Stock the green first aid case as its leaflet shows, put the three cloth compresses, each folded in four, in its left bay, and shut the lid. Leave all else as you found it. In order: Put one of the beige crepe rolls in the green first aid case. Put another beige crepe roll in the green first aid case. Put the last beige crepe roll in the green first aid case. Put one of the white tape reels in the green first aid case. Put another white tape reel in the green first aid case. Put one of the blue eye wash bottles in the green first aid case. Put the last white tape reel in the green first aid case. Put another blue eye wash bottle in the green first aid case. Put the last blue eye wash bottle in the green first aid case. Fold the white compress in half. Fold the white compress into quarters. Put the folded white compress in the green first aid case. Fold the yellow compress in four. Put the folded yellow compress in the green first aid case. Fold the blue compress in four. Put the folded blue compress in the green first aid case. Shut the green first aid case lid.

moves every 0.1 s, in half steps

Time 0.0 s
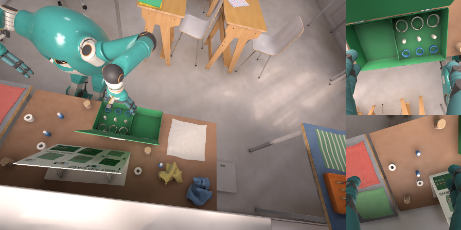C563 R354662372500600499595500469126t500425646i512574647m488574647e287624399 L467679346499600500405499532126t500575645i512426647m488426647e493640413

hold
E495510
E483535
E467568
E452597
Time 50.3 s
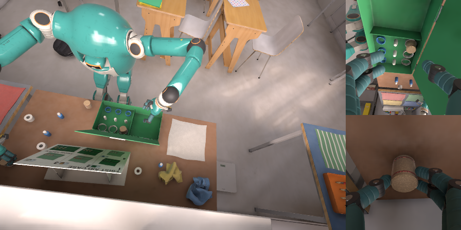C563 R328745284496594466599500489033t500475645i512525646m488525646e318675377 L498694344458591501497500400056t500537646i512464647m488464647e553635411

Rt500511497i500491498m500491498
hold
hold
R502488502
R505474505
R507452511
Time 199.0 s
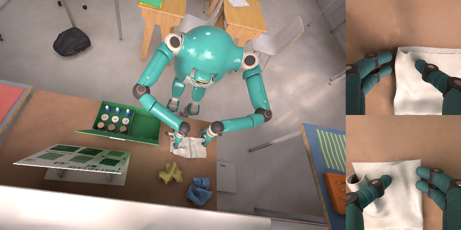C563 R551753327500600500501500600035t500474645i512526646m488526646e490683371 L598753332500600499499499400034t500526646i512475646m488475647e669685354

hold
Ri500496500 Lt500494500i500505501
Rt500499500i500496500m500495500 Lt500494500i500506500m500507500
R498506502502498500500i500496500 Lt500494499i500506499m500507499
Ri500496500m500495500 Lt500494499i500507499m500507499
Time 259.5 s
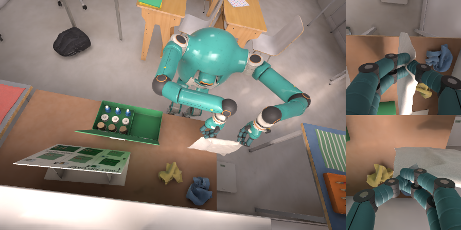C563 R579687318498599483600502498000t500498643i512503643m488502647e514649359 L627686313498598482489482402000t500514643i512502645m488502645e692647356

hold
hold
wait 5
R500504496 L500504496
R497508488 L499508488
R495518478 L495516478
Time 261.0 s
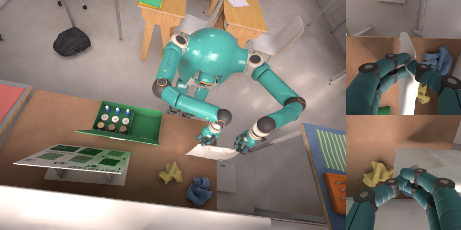C563 R577696311498598482600502498000t500498643i512503643m488502647e515653358 L625696306498598482489482402000t500514643i512502645m488502645e689651354

R503534526494500501500 L503534528494500501500
R504534534 L504536534
R505536538 L504536536498500500500
R504536536 L504536536
R504536536 L504536536
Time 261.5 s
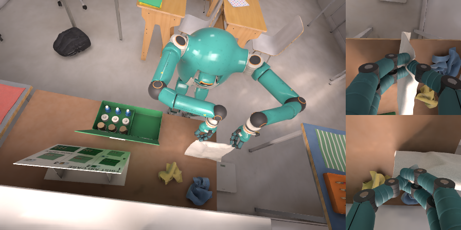C563 R578706320498598480600502498000t500498643i512503643m488502647e510659359 L626705315498598479489479403000t500514643i512502645m488502645e695655357

R504536536500500500500 L505536538
R504536536 L505536538
R504536536 L504536536
R504536536e492514503 L506536536
R504538534502500500500 L504536536502500502500
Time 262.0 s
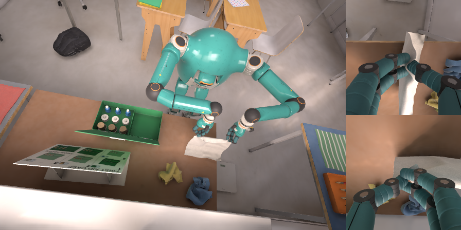C563 R579716330498598480600502498000t500498643i512503643m488502647e508665360 L627716325498598479489479403000t500514643i512502645m488502645e699659360

R504536534504500500500 L504536534504500500500
R506536534506500499500 L504538534506500499500e507508505
R504538534506500499500 L504538534506500499500
R504538532506500499500 L504538532506502499500
R504538530506500499500 L504538530506500499500
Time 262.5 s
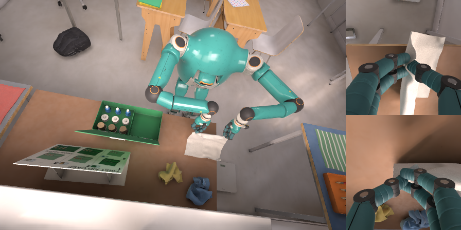C563 R580727339499599484600501498000t500498643i512503643m488502647e507671361 L628726334499599484489484402000t500514643i512502645m488502645e701662361

R503536524506500499500 L503536524508500499500
R500534502510500499500 L500532502510500499500
R498530480514500498500 L498528480514500498500
R496524464514500498500 L496526464514500498500
R493520455512500499500 L495522454512500499500
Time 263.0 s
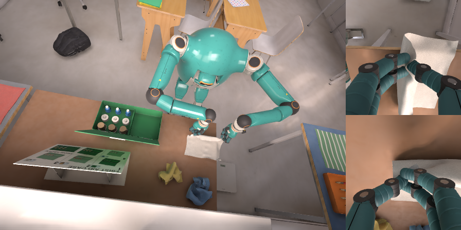C563 R580735336499600495600500498000t500498643i512503643m488502647e508676362 L628734331500600495489495401000t500514643i512502645m488502645e699667360

R492520453510500499500 L494520452510500499500
R494520452508500499500 L494520452508500499500
R495518456 L495520456
R495516462 L495516462
R495512472500500500500 L497512472
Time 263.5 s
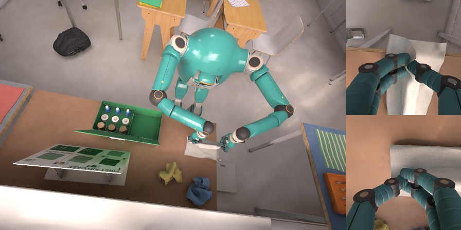C563 R579740324500600500600500498000t500498643i512503643m488502647e512678361 L627739320500600500489500401000t500514643i512502645m488502645e692671355

R498508484 L498508482
R499504492 L499504492
hold
hold
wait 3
L502500500
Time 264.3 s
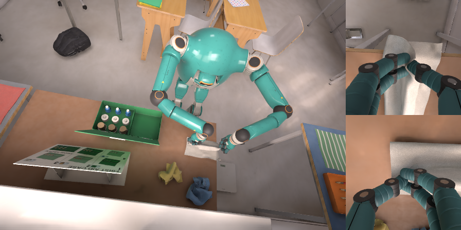C563 R578740323500600500600500498000t500498643i512503643m488502647e513678361 L626740318500600500489500401000t500514643i512502645m488502645e691672355

hold
hold
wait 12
R500502496 L500502496502500500500
R499504492 L499504492
R498508486502500500500 L498506486504500500500
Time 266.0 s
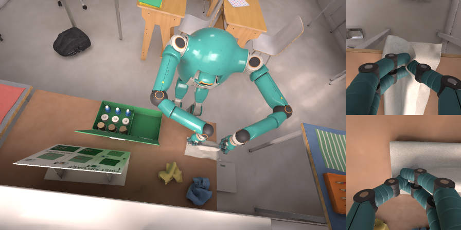C563 R578741322500600500600500498000t500498643i512503643m488502647e514678361 L626740317500600501489501401000t500514643i512502645m488502645e690672355

R498512480504500500500 L498510480504500500500
R497514474506500499500 L495514476506500499500
R497514472 L495516474506500499500
R495514472504500500500 L497516474506500499500
R495516474504500500500 L497516476506500499500
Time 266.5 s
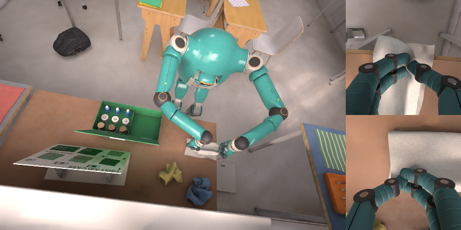C563 R577744315500600504600500498000t500498643i512503643m488502647e519680360 L626744311501600506489506401000t500514643i512502645m488502645e684675352

R495518476504500500500 L495520478506500499500
R495520478504500500500 L497522478506500497500
R495520478 L498522480506500497500
R498518482502500500500 L498518484506500499500
R498514486502500500500 L499514488504500500500
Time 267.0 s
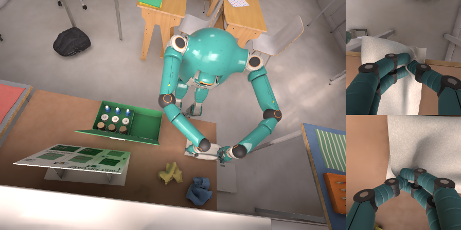C563 R576750309501600508600499498000t500498643i512503643m488502647e525682359 L625749305502599513489513401000t500514643i512502645m488502645e676678350

R499508492 L499508492502500500500
hold
hold
hold
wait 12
L500500502
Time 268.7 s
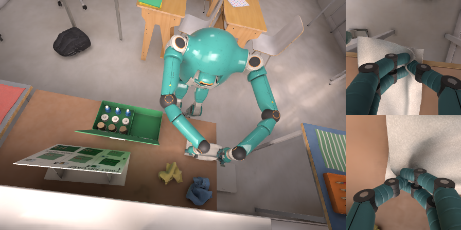C563 R576751308501600508600499498000t500498643i512503643m488502647e526682359 L625750304502599514489514402000t500514643i512502645m488502645e675679349

R500500502 L500500504
R500500504 L500502504
R501500506i500495498m500486492 L500500504
Rt500503497i500501500m500494495 Lt500493497i500502498m500502498
Rt500490501i500511502m500509498 Lt500502500i500488501m500487501
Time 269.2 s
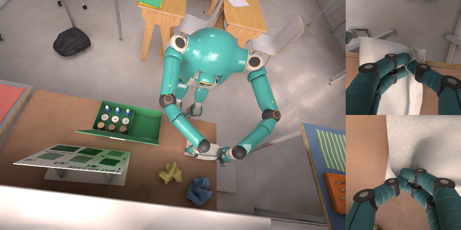C563 R577750309501600508600499498000t500498643i512504643m488502647e526682360 L625750305502599514489514402000t500514643i512501645m488501645e676679349

Rt500482502i500517503m500517499 Lt500509502i500478502m500478502
Rt500479503i500516503 Lt500511503i500478502m500478502
Rt500486502m500515501 Lt500508502
Rm500508501 Li500493500
Ri500502500 Li500498500m500498500
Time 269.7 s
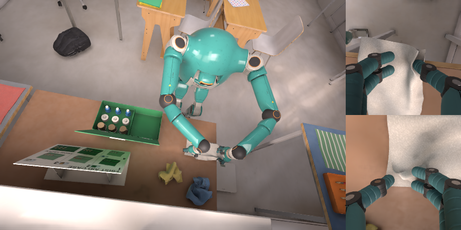C563 R576750309501600508600499498026t500477645i512521646m488520646e526682360 L625750305502599514489514402028t500523646i512478647m488478647e676679349

hold
hold
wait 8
R498498498 L502494496
R496496497 L503488490
R491492495 L504480485500506504500
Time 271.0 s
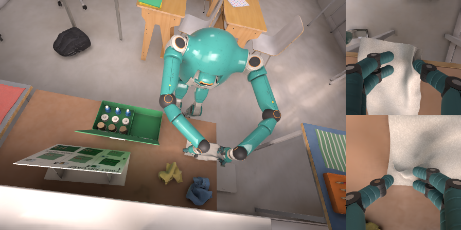C563 R576750309501600508600499498028t500477645i512522646m488522647e526682359 L625748304501599514488514402028t500523646i512478647m488478647e675678349

R487488493 L508478485501514508500
R487484495 L513476488501522512500
R488480501e486484498 L515478492500528516500
R488480503 L517480494500528518500
R488480501 L516482496500528518500t500504500i500496500m500496500
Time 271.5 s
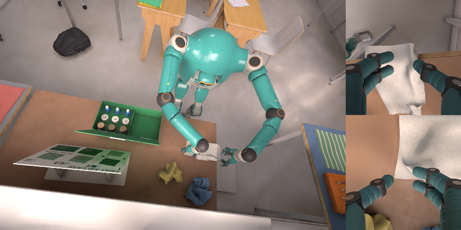C563 R572745308501600508600499498028t500477645i512522646m488522647e522679359 L629742301491598515465511407028t500523646i512478647m488478647e680675350

R490482503 L514486498498530518500t500510500i500490500m500490500
R489478505 L512490503494530519500
R491480509498498500500 L513496505492526519500
R491480511 L511500507490526519500
R491480511498498498500 L509502505488526522500
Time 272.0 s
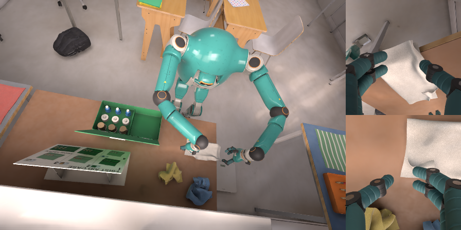C563 R570740311501600507600499499028t500477645i512522646m488522647e517677360 L631741302477597512440496420048t500533646i512468647m488468647e688676354

R491482511496496498500 L511502505488526522500
R491484513494494499500 L511502507488524522500
R492484515492494501500 L509502507488524522500
R492484517492494501500 L509502507488526522500
R492486519492494499500 L511504507488526520500
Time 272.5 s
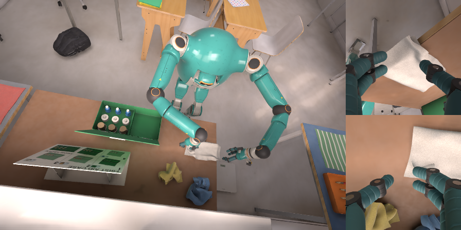C563 R567735314501600500600499504028t500477645i512522646m488522647e509675361 L634741304461592509426474438048t500533646i512468647m488468647e697679360

R492486519492494499500 L511504507488526520500
R494486519490492499500 L509502507490526521500
R494486519490492499500 L511504505488526522500
R492486519490492499500 L511506507488526520500
R492486519490492499500 L509506507486524520500
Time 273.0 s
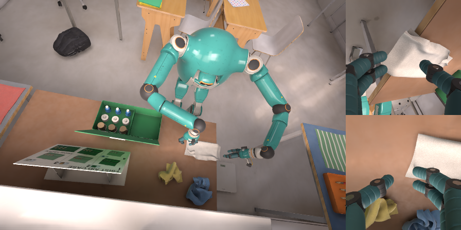C563 R565731320503599490599499512028t500477645i512522646m488522647e500673364 L636742306446584510420454461048t500533646i512468647m488468647e701682365

R494486519490492499500 L507508509484524518500
R494486519490492499500e473486511 L507514511482524516500
R492486519490492499500 L507516509480522517500
R492486519490492499500 L507516511480522517500
R492486519492492499500 L507516511480522517500
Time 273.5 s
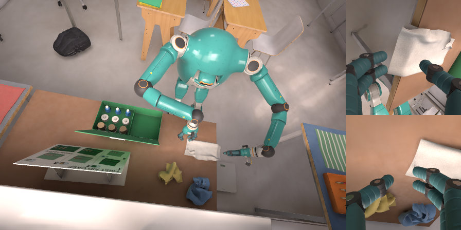C563 R563727325505598480598499519028t500477645i512522646m488522647e493670368 L638745308436576508423437489048t500533646i512468647m488468647e705688370

R494488519492494499500 L507516509480522515500
R496490517492494499500 L507514509481520512500
R495492511494496499500 L505510507487514510500
R497496506496496500500 L502506504493508507500
R498498502 L500504502
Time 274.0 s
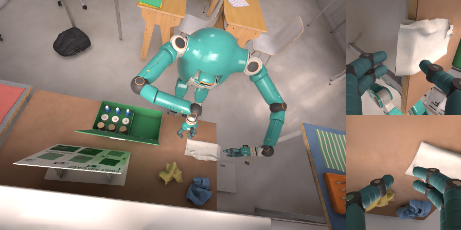C563 R562725328506597475597500524028t500477645i512522646m488522647e488669370 L639748310430571508430429508048t500533646i512468647m488468647e706692374

R498500502500500500500
hold
R500500500
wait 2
R502500500
hold
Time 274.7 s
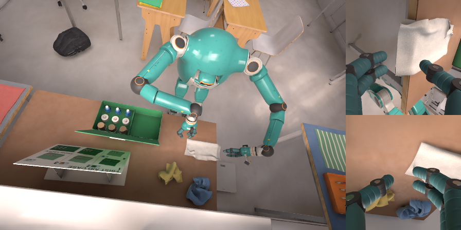C563 R562725328506597475597500524028t500477645i512522646m488522647e488669370 L639748310430571508429430507048t500533646i512468647m488468647e706692374

hold
hold
L498502500500500502500t500504500i500496500m500496500
L496508502500500504500
L492516503501500510500
L489520505502500514500
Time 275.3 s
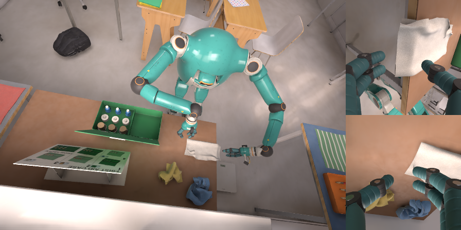C563 R562725328506597475597500524028t500477645i512522646m488522647e488669370 L638750311427568508432427507055t500536646i512465647m488465647e706694374

L487524506502500514500
L485526506502500516500
L481524506502500514500
L479520507501500510500
L476512503
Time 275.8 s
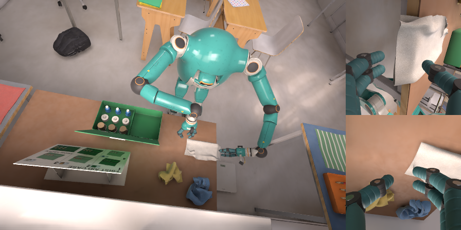C563 R562725328506597475597500524028t500477645i512522646m488522647e488669370 L633756312419558509442419506055t500537646i512464647m488464647e702701375

L472508503500500502500
L470504504
L470502504
L476494503
L484486502
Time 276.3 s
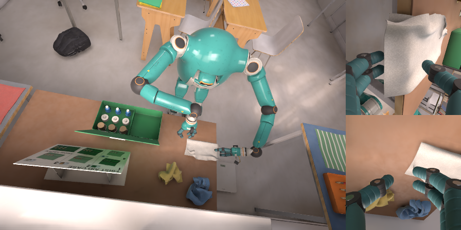C563 R562725328506597475597500524028t500477645i512522646m488522647e488669370 L625756313419558510443418506055t500537646i512464647m488464647e700703375

L492476501
L496472500e514480498
L500470500
L502474500
L502480500
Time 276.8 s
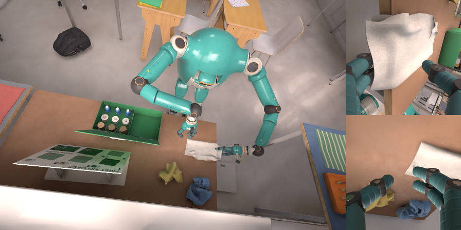C563 R562725328506597475597500524028t500477645i512522646m488522647e488669370 L624750313419558509443418506056t500537646i512464647m488464647e702699374

L500488500
hold
hold
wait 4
L502502500t500495500i500505500m500505500
hold
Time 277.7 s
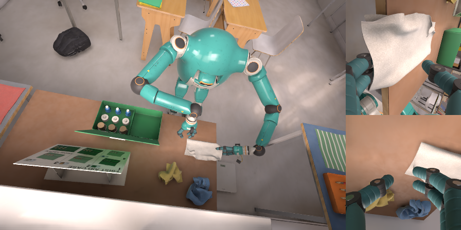C563 R562725328506597475597500524028t500477645i512522646m488522647e488669370 L625748313419558510443418506054t500536646i512465647m488465647e703698374

L504504500t500495500i500505500m500505500
L504504500t500495500i500505500m500505500
L504504500t500495500i500505500m500505500
L504504500t500494500i500506500m500505500
L504504500t500494500i500505500m500505500
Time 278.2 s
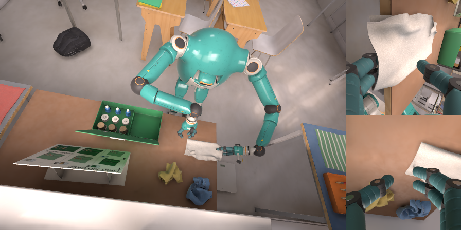C563 R562725328506597475597500524028t500477645i512522646m488522647e488669370 L626749313419558510443418506038t500528646i512473647m488472647e703699374

L504504500t500494500i500505500m500505500
L504506500t500494500i500505500m500505500
Lt500494500i500506500m500505500
L504504500t500494500i500505500m500505500
L504504500t500494500i500506500m500505500
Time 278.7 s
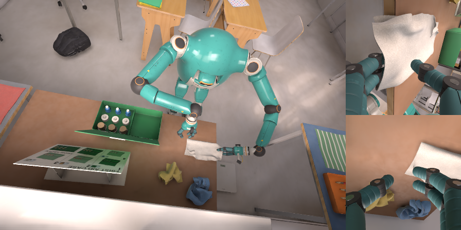C563 R562725328506597475597500524028t500477645i512522646m488522647e488669370 L627750313419558510443418506022t500519646i512480647m488479647e703699374

L504504500t500495500i500506500m500505500
L504504500t500495500i500506500m500505500
Lt500495500i500506500m500505500
L500502500t500495500i500506500m500506500
Lt500495500i500506500m500506500
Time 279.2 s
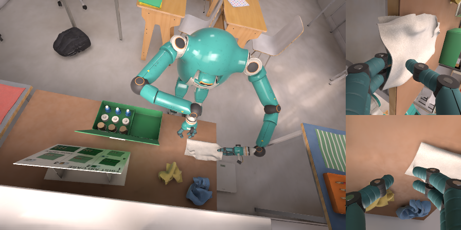C563 R562725328506597475597500524028t500477645i512522646m488522647e488669370 L627751313419558510443418506007t500511646i512489647m488486647e702699375

Lt500495500i500506500m500506500
Lt500495500i500506500m500506500
Lt500495500i500506500m500506500
Lt500494500i500506500m500506500
Li500506499m500506499
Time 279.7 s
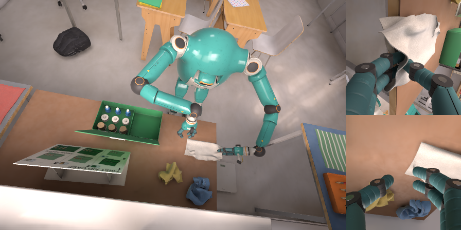C563 R562725328506597475597500524028t500477645i512522646m488522647e488669370 L627751313419558510443418506000t500506647i512494649m488494648e702700375

Lt500494497i500506497
Lt500486493i500513494m500510495
Lt500480490i500518492m500515493
Lt500479488i500519491m500516492
hold
Lt500480489
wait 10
R496498500 L498492500500500498500
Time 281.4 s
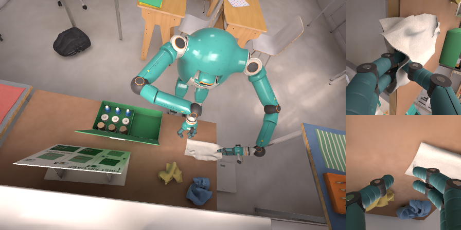C563 R562725328506597475597500524028t500477645i512522646m488522647e488669370 L627751313419558510443418506000t500505647i512495648m488496647e702700375

R490496503500498500500 L496480500499500494500
R483492508498496498500 L490464503499498490500
R475490511496496498500 L484452504498500484500
R469486514496494498500 L480442504498500480500
R467486514498494498500 L476438505497498478500
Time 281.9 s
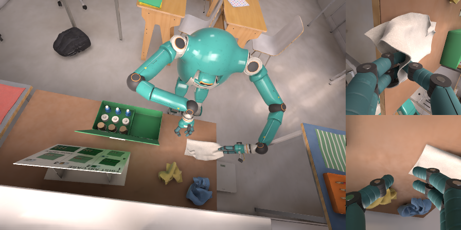C563 R557723330508596473596500527028t500477645i512522646m488522647e482668374 L624741314426567508433426507000t500505647i512495648m488496647e705691372

R467486514498494498500 L473438507499496478500
R468486516496494498500 L469440508501496478500
R468486516496494498500 L467440508501498476500
R467486514496494498500 L465440508501498476500
R465486514496494500500 L467440508501496476500
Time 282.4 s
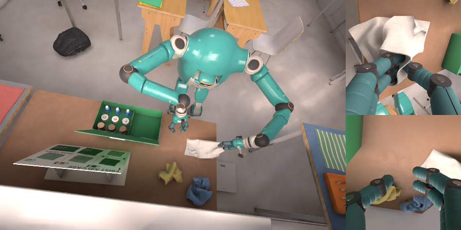C563 R548719334511595470595499533028t500477645i512522646m488522647e473664383 L616725316443582506418442504000t500505647i512495648m488496647e703678365

R465486514498494500500 L467442510501496476500
R467486514498494498500 L463442510499494476500
R467486514496494498500 L461444511499492476500
R468486516496494498500 L459446513499492476500
R467486514498494498500 L457448513499490474500
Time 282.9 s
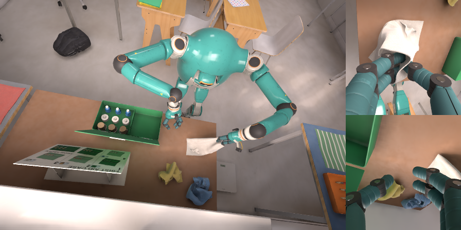C563 R539715338514593467593500538028t500477645i512522646m488522647e465660393 L607710319462593503407462499000t500505646i512495648m488496647e692667355

R467486514498494498500 L455448513497488474500
R465486514496494498500 L455448513497488476500
R465486514496494498500 L456450515497488476500
R468486516496494498500 L456450515497488476500
R467486514496494498500 L457450513495486478500
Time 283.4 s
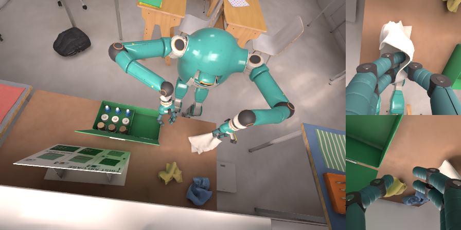C563 R530711342517592465590500543028t500477645i512522646m488522647e459654406 L595696322485599498402485488000t500505646i512495648m488497647e673655347

R467486514498494498500 L459450513494486481500
R469488514498494498500 L463450512492488485500
R473488513498494498500 L469454512493488489500e454458500
R479490509498496498500 L479466507493492495500e472460503
R486494504498498500500 L486480504496496497500e482468504
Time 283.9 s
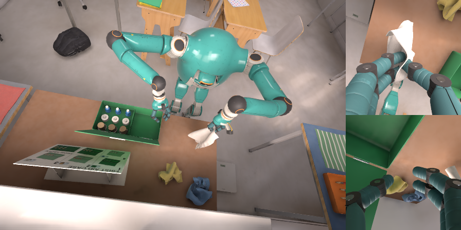C563 R522708345520591463588500548028t500477645i512522646m488522647e456647417 L586683325498599490403496478000t500504646i512495648m488497647e659644345

L496492500
R500500500 L498496500500498500500
L500500500
hold
hold
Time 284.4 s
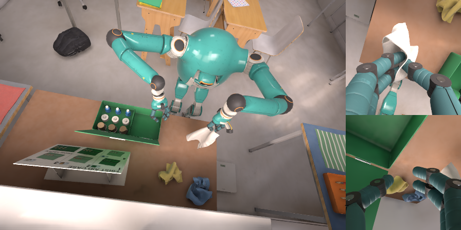C563 R521707345520591463588500548028t500477645i512522646m488522647e456647418 L586682325499599490403497476000t500504646i512495648m488497647e658642345

hold
hold
hold
hold
hold
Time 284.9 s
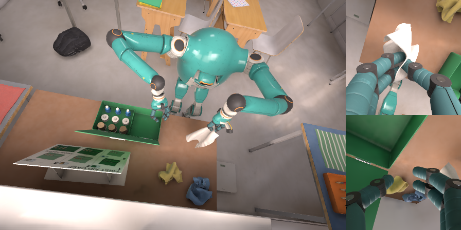C563 R521707345520591463588500548028t500477645i512522646m488522647e456647418 L586682325499599490403497476000t500504646i512495648m488497647e658642345

hold
hold
hold
hold
hold
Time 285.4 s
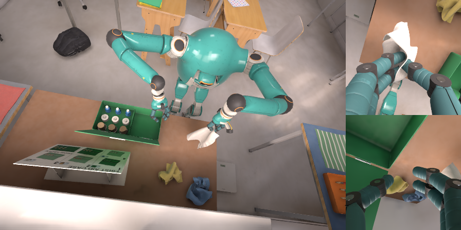C563 R521707345520591463588500548028t500477645i512522646m488522647e456647418 L586682325499599490403497476000t500504646i512495648m488497647e658642345

hold
hold
hold
hold
hold
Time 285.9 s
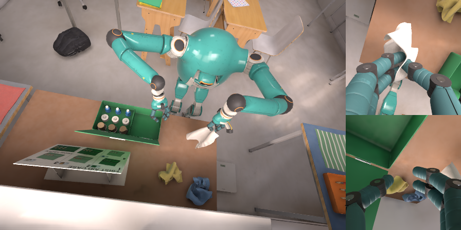C563 R521707345520591463588500548028t500477645i512522646m488522647e456647418 L586682325499599490403497476000t500504646i512495648m488497647e658642345

hold
hold
hold
hold
hold
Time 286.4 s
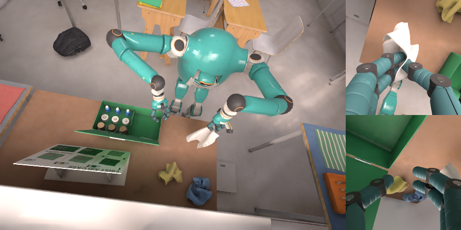C563 R521707345520591463588500548028t500477645i512522646m488522647e456647418 L586682325499599490403497476000t500504646i512495648m488497647e658642345

hold
hold
hold
hold
hold
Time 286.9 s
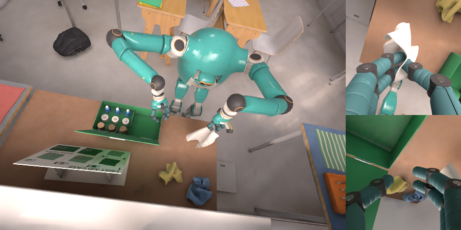C563 R521707345520591463588500548028t500477645i512522646m488522647e456647418 L586682325499599490403497476000t500504646i512495648m488497647e658642345

hold
hold
hold
hold
hold
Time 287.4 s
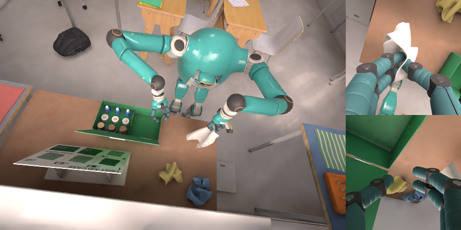C563 R521707345520591463588500548028t500477645i512522646m488522647e456647418 L586682325499599490403497476000t500504646i512495648m488497647e658642345

hold
hold
hold
R502498500500498498500t500497500i500503500m500503500 L502500500500496500500
R506498497498494498500t500490500i500510500m500510500 L502500500500492500500
